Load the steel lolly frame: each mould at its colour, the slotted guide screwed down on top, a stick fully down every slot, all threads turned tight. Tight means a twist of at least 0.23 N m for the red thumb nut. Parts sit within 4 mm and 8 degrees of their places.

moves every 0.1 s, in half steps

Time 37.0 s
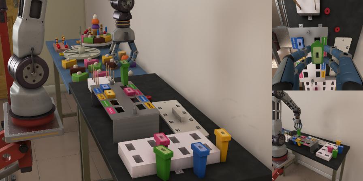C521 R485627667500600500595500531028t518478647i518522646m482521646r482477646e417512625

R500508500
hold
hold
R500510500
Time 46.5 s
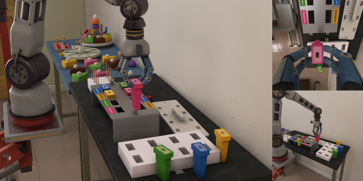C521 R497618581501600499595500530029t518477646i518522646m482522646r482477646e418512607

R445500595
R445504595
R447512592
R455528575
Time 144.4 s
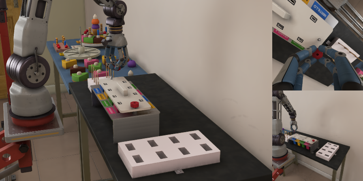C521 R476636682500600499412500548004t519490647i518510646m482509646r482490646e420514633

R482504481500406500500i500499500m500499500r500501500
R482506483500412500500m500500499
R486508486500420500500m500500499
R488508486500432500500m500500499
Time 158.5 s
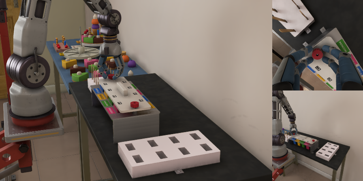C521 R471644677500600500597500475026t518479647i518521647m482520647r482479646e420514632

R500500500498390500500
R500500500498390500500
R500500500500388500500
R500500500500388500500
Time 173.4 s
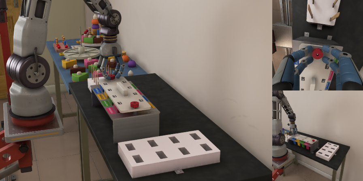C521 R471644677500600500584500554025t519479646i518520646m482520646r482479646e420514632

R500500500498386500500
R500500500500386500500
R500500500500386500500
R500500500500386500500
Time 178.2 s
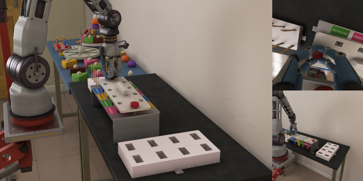C521 R471644677500600500556500417000t519492645i518507644m482510645r482493645e420514633

R500496500500514500500t500503499i500497499m500494498r500504498
R502498500500516500500i500498499m500495498r500503499
R502498500500516500500t499501500i500499500m500496499r500502500
R500498500500516500500i500501500m500498499r500501500
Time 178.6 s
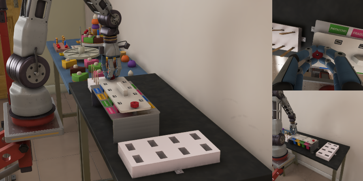C521 R471644677500600500549500413000t519491646i518507645m482510646r482493645e420514633

R500498500500514500500t499500500i500502501m500498500r500499500
R502498500500514500500m500498500
R502498500500516500500t500499500i500503501m500499500r500498501
R500498500500516498500
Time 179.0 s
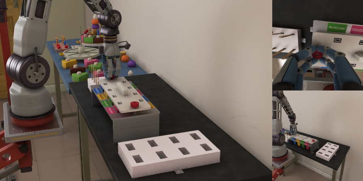C521 R471644676499600500540500409001t519490646i518506645m482511646r482493645e420514633

R500500500500498500500i500504501r500498501
hold
hold
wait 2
R500500500500496500500
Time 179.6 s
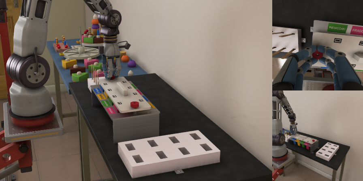C521 R471644677499600500543500410001t519490646i518507645m482511646r482493646e420514633

R500500500500490500500t499498500i500505501m500501500r500496500
R500500500500484500500t499493501i500510502m500506501r500490501
R500500500500478500500t499488501i500514502m500511501r500486501
R500500500500476500500t500488501i500513501m500512501r500486501
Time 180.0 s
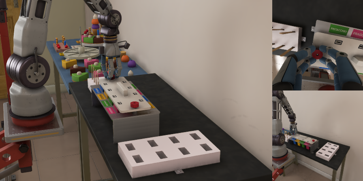C521 R471644677499600500553500415014t518485646i518515646m482515646r482485646e420514633

R500500500500476500500t500491500m500510500
R500500500500478500500t500497500m500504500r500496500
R500500500500480500500i500501500m500501500r500499500
R500500500500488500500t500501500
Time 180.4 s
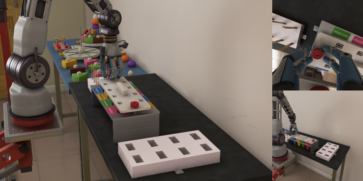C521 R471644677499600500565500424030t518477647i518522647m482523647r482477646e420514633

hold
hold
R498486502500498500500
R495472505500490500500
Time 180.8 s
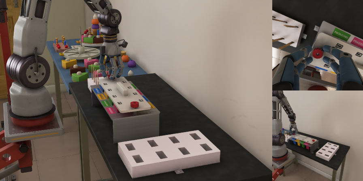C521 R471642677499600500568500426029t518478646i518522647m482523647r482477646e420514632

R486460516500472500500
R478460527500452500500t500501500i500498500m500498500r500501500
R466466540500432500500t500505500i500495500m500495500r500505500
R461482547500418500500m500495500
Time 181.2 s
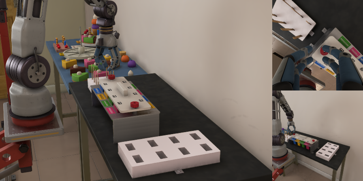C521 R465635683500600499590500457024t518480646i518520647m482520647r482479646e415513630

R457496551500410500500t500505500i500495500m500495500r500505500
R459506551500410500500t500501500i500498500r500502500
R461518547500420500500t500505498i500491497m500491497r500508497
R468528540502432500500t500501500i500499500m500499500r500501500
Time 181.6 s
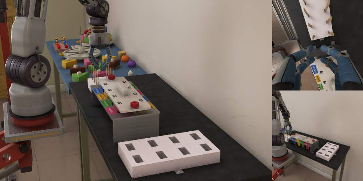C521 R457637693501600499599499515013t518485646i518514645m482514646r482485645e413513634

R478534525502456502500t500504499i500494498m500494498r500506498
R490532513500476502500t500498501i500503501m500503501r500498501
R497520504t500499501r500498501
hold
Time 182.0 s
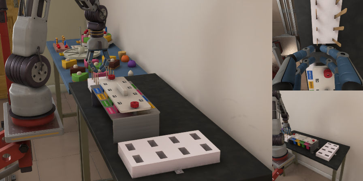C521 R455642695500600499595500531015t518484646i518515646m482514646r482485646e416515639

Ri500502501
R500500500
R500502500t500501500i500500501m500500501r500501501
R497508504i500499500r500501500
R497514508r500501500
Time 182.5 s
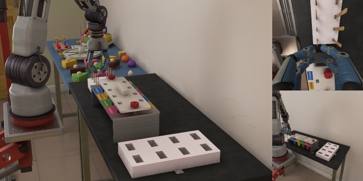C521 R455643696500600499595500530015t518485647i518516647m482516647r482485647e416515639

R497522506m500499500
R499528504
R500526500
R500522500
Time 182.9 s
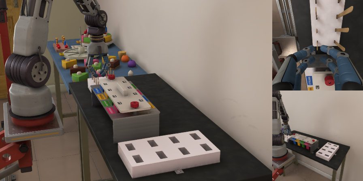C521 R455648696500600499595500530014t518485647i518515647m482515647r482485647e418516643

hold
hold
hold
Rt500504500i500497500m500495500r500503500
Rt500505500i500495500m500494500r500505500
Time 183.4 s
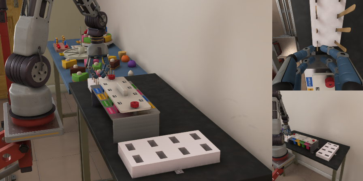C521 R455649696500600499595500530013t518486647i518515647m482514647r482485647e419516643

Rt500505500m500494500
Rt500505500i500495500m500494499r500505500
Rt500505500i500495500m500494500r500505500
Rt500505500i500495500m500495500r500505500
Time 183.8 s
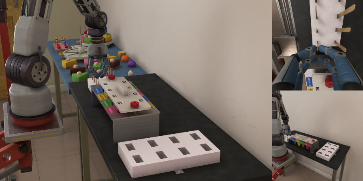C521 R455649696500600499595500530001t518492647i518509647m482507647r482491647e419516643

Ri500495500r500505500
Rt500509496i500487494m500488494r500512494
R500502500t500517490i500475485m500475484r500524485
Rt500524484i500466476m500467476r500532477
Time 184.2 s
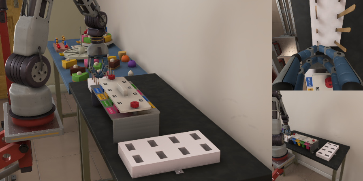C521 R455649696500600500595500530000t518495646i518507646m482504646r482494646e419516643

Rt500523485i500467477
R500492500t500523486i500467478m500468478r500532479
R500478500
R500452500
